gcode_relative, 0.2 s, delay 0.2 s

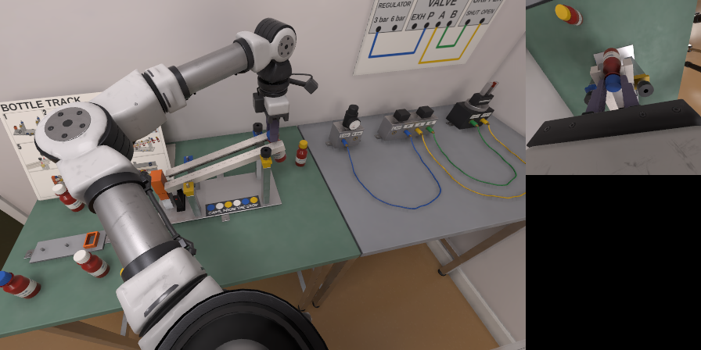R 723 -144 232, 0 -1 -100, -100 0 0, 26. Base. Camera 247 -16 626, 64 -14 -75, -21 -98 0

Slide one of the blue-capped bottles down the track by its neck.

G91 G1 X0.0 Y0.0 Z0.0 A0.0 B0.0 C0.0 S41.0
